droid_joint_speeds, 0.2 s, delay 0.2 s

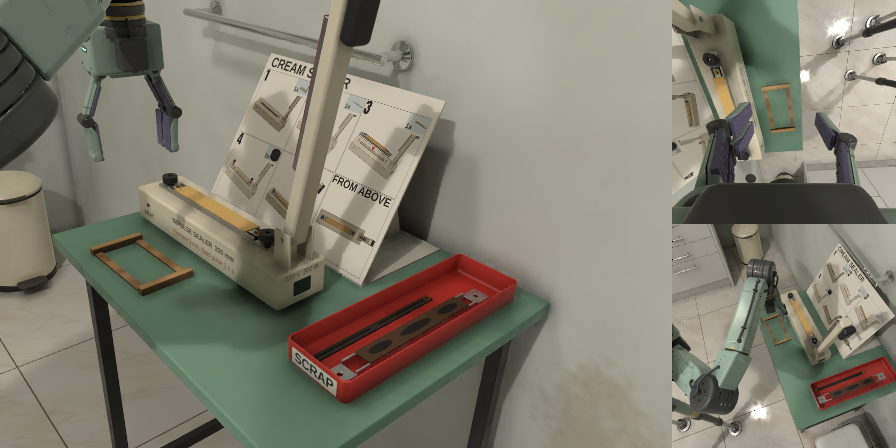R joints 90 112 -66 112 119 -102 151, 576 -183 224, 1 -1 -100, -86 51 -1, 80. Torso joints 530. Base. Camera 11 -690 477, 83 33 -44, 39 -92 5

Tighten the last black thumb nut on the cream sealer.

[0.00, 0.00, 0.00, 0.01, 0.00, 0.00, 0.01, 0.34, 0.000, 0.000, 0.000, 0.00]
